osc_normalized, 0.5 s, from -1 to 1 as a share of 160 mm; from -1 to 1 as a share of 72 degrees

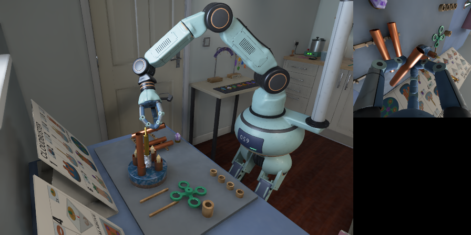R 517 -128 116, 19 61 -77, 57 57 59, 12, tips 0 -22 146, 6 9 142, -4 8 141. Base. Camera 896 515 509, -54 -72 -43, -80 60 1

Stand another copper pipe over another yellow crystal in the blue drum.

[0.417, 0.250, 0.389, 0.460, 0.228, -0.421, 0.99, 0.000, 0.000, 0.000, 0.000, 0.000, 0.000, 0.000, 0.000, 0.000, 0.000, 0.000, 0.000]
